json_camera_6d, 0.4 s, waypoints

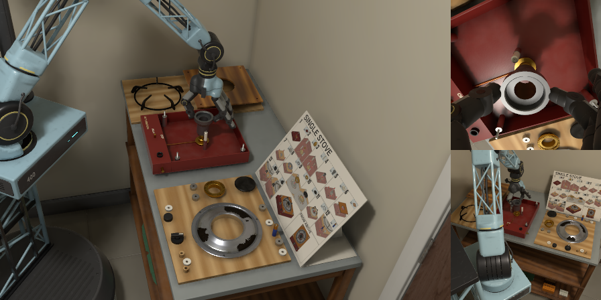R -76 -124 1829, -9 76 64, 99 16 -6, 64, tips 0 -46 173, 30 94 176, 0 41 173, -30 108 171. Base. Camera 1247, 8 -75 -65
{"arm": {"position": [-0.076, -0.124, 1.829], "rotation": [0.144, -0.626, 0.766, 0.986, 0.158, -0.057], "gripper": 0.064, "thumb": [0.000, -0.046, 0.173], "index": [0.030, 0.094, 0.176], "middle": [0.000, 0.041, 0.173], "ring": [-0.030, 0.108, 0.171]}, "base": [0.000, 0.000, 0.000]}

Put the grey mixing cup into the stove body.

{"arm": {"position": [-0.077, -0.121, 1.831], "rotation": [0.144, -0.629, 0.764, 0.986, 0.155, -0.057], "gripper": 0.049, "thumb": [0.000, -0.031, 0.171], "index": [0.030, 0.095, 0.176], "middle": [0.000, 0.022, 0.169], "ring": [-0.030, 0.108, 0.170]}, "base": [0.000, 0.000, 0.000]}
